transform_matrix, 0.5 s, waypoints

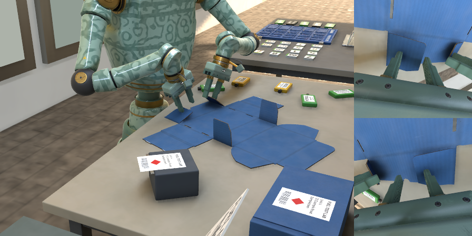R 332 -80 44, -2 41 -91, 4 -91 -41, 46. L 329 47 45, 0 -41 -91, 3 -91 41, 45. Base. Camera 1364 -1011 589, -70 60 -40, 65 76 0
right matrix: 0.999 0.035 -0.017 0.332 0.039 -0.913 0.406 -0.080 -0.001 -0.406 -0.914 0.044; gripper: 0.046
left matrix: 1.000 0.025 0.003 0.329 0.024 -0.913 -0.407 0.047 -0.007 0.407 -0.913 0.045; gripper: 0.045
base: 0.000 0.000 0.000

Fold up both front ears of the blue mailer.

right matrix: 0.999 0.036 -0.013 0.333 0.038 -0.968 0.248 -0.115 -0.003 -0.249 -0.969 0.083; gripper: 0.045
left matrix: 1.000 0.026 0.001 0.328 0.025 -0.968 -0.248 0.082 -0.005 0.248 -0.969 0.083
